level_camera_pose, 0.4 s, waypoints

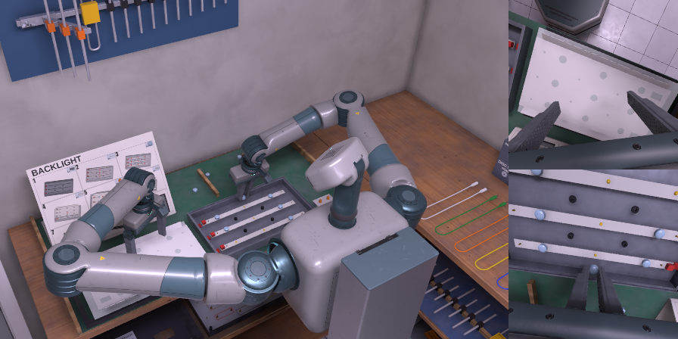R -10 1322 1449, -14 96 23, -85 0 -52, 16. L -293 1264 1147, 0 100 0, -48 0 -88, 128. Base. Camera 1393, 1 64 77, 100 -2 0
R498831612486596523415500448016 L427816537500600500452500412128 B500500500

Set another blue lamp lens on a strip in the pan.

R499837610486597522415500447000
